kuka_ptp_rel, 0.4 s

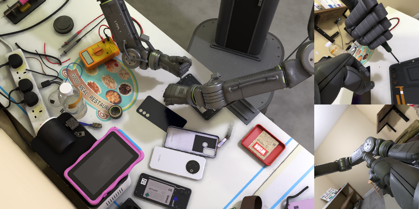R joints 47 51 -91 87 6 62 129, 373 -87 136, -64 76 8, 76 63 16, 0, tips 59 78 67, 19 36 49, 5 34 43, -10 33 39, -23 30 41. L joints 59 11 -84 69 98 -40 -50, 488 -124 38, 0 -21 -98, 0 98 -21, 6, tips 13 -26 104, 13 -53 105, 6 -37 63, -8 -34 55, -18 -33 50. Torso joints 718. Base. Camera 1045 67 1380, -36 -16 -92, -34 94 -3

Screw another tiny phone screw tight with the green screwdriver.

R: PTP_REL {A1 -0.07, A2 -0.23, A3 -0.01, A4 -0.69, A5 -0.03, A6 0.45, A7 -0.02}
L: GRIP(5.8)
